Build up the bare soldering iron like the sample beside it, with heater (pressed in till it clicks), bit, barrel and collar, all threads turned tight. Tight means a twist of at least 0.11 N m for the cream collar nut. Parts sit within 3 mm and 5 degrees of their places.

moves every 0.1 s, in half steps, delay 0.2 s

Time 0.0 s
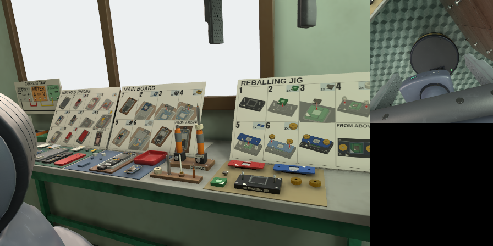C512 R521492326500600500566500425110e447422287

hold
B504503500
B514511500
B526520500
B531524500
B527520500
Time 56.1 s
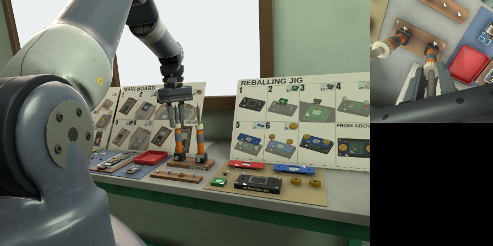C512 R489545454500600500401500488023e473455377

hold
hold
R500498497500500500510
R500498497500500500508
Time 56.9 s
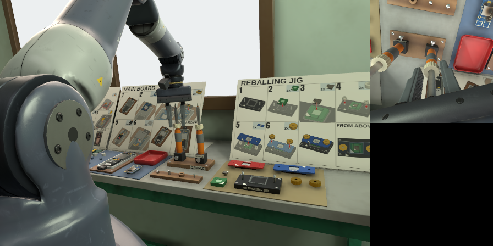C512 R489545454500600500400500499031e473455377

R500498497500414500500
R500498497500394500500
R499498499500390500500
R499498499500390500500
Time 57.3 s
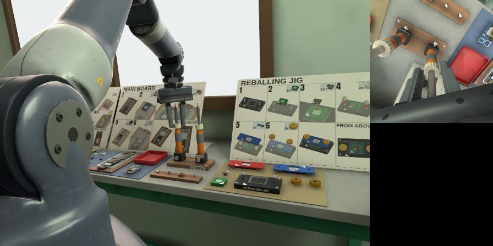C512 R489545454500600500414500448031e473455377

R500498497500390500500
R500498497500392500500
R500498497500390500500
R500498497500390500500
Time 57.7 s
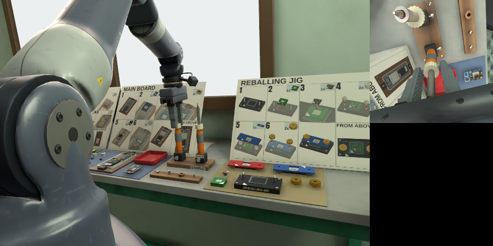C512 R489545454500600500480500402031e473455377

R500498497499390501500
R501498499499390501500
R501498499501390501500
R500498497501392501500
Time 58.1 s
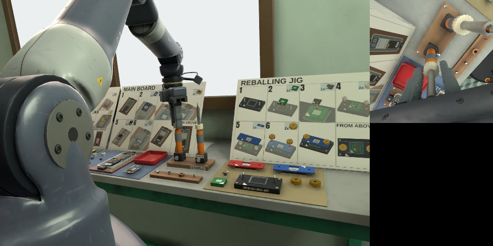C512 R489545454500600499558499419031e473455377

R500498497500390500500
R500498497500390500500
R500498497500390500500
R500498497500392500500
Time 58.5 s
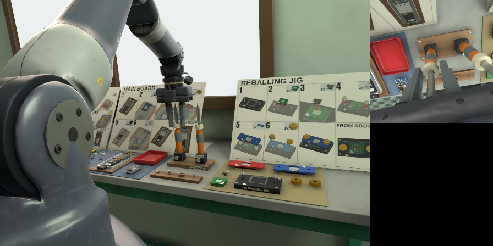C512 R489545454500600500599500487031e473455377

R499498499500390500500
R499498499500390500500
R500498497500390500500
R500498497500390500500
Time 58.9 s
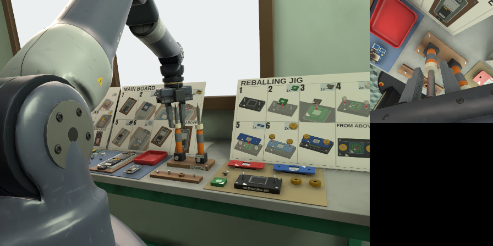C512 R489545454500600500577500563031e473455377

R500498497500390500500
R500498497500390500500
R500498497500390500500
R500498497500390500500
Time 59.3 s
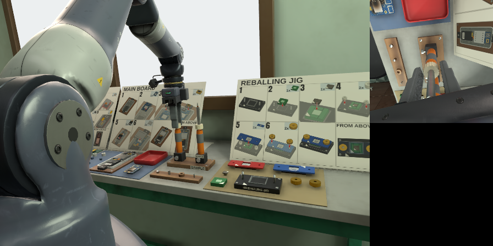C512 R489545454500600500506500600031e473455377

R500498497500398500500
R500498497500436500500
hold
hold
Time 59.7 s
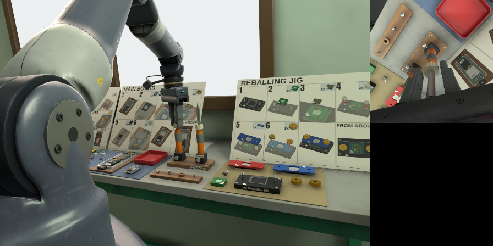C512 R489545454500600499442501581031e473455377

R500498497501500501486
hold
hold
hold
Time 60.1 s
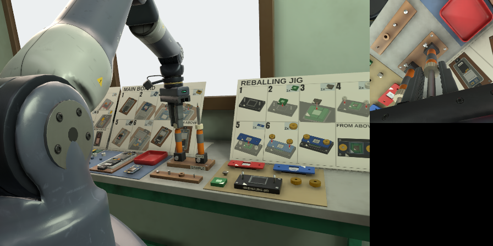C512 R489545454500600500441500580024e473455377

R500498497500508500500
R500498497500546500500
R500498497501586499500
R500498497501604499500
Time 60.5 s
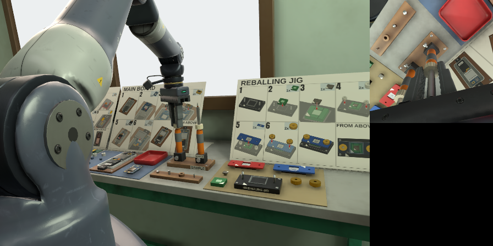C512 R489545454500600500453500588024e473455377

R500498497500608500500
R500498497500608500500
R500498497500610500500
R500498497500610500500
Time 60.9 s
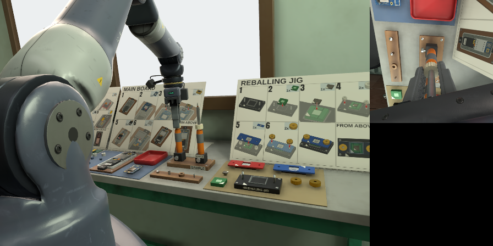C512 R489545454500600500520500598024e473455377

R500498497500608500500
R500498497500608500500
R500498497501610499500
R500498497501608499500
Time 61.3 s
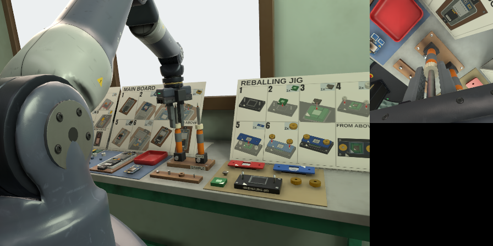C512 R489545454500600499590501544024e473455377

R500498497501608499500
R500498497500608500500
R500498497500610500500
R500498497500610500500
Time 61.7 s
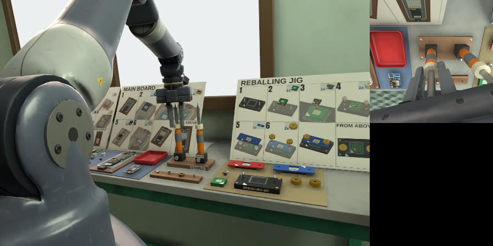C512 R489545454500600500594500465024e473455377

R500498497501608499500
R500498497501608499500
R500498497500608500500
R500498497500608500500
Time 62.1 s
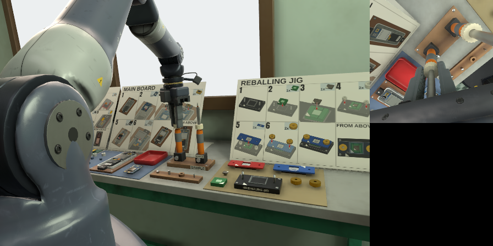C512 R489545454500600500548500412024e473455377

R500498497500608500500
R500498497500610500500
R500498497500608500500
R500498497500610500500
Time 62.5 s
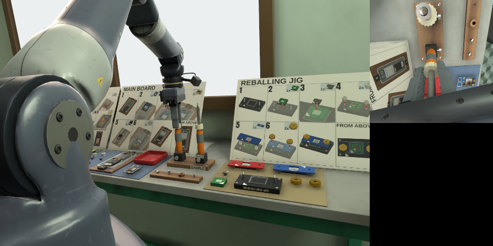C512 R489545454500600500459500409024e473455377

R500498497500610500500
R500498497500610500500
R500498497500604500500
R499498499500568500500
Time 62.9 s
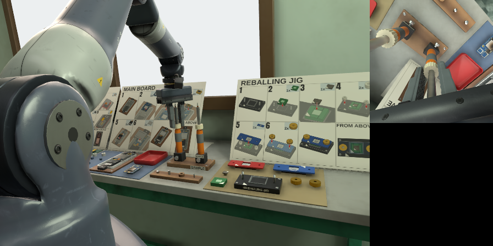C512 R489545454500600500410500456024e473455377

hold
hold
R500498497
R500498497500502500517
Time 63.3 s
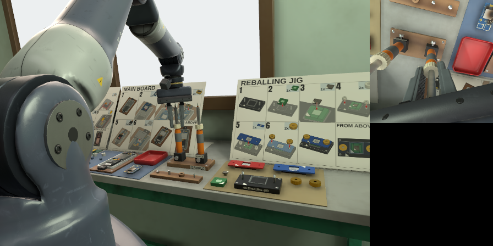C512 R489545454500600500400500494024e473455377

hold
hold
hold
R500494497
R500480497
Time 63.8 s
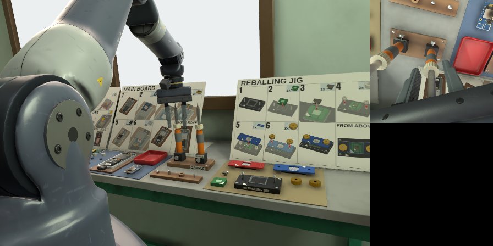C512 R489545454500600500400500495041e473455377

R500462497
R500440497
R501420499
R500408500
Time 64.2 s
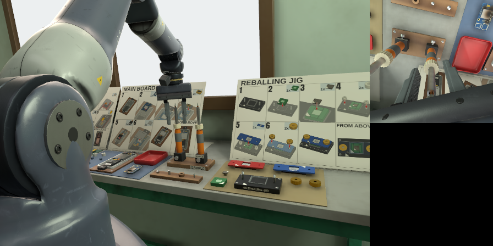C512 R489540454500600500400500495041e473453375

R497404494
R490410476
R482424456
R472448441
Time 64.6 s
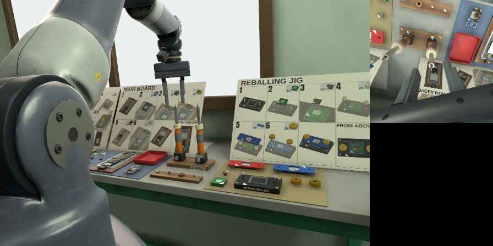C512 R489520453500600500400500495041e472447370

R469470435
R478484446
R486490463
R493496482
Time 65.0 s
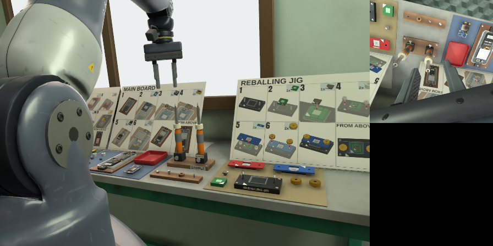C512 R483510441500600500400500495041e468437358

hold
hold
R500498497
hold
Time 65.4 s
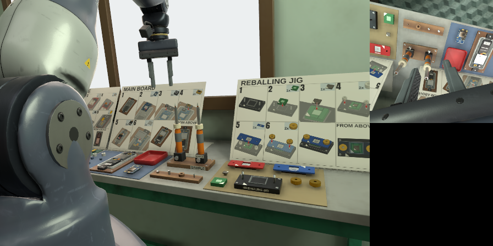C512 R482510438500600500400500495041e467436357

hold
hold
hold
hold
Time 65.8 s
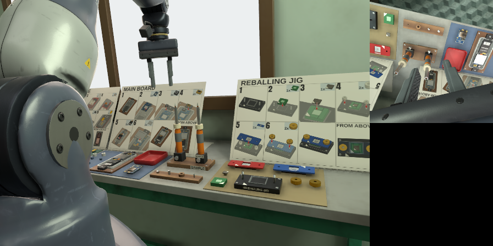C512 R481510438500600500400500495041e467436357

hold
hold
hold
hold
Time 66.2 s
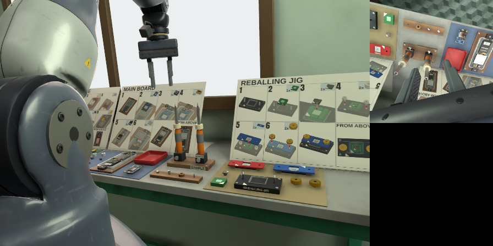C512 R481510438500600500400500495041e467436357

done
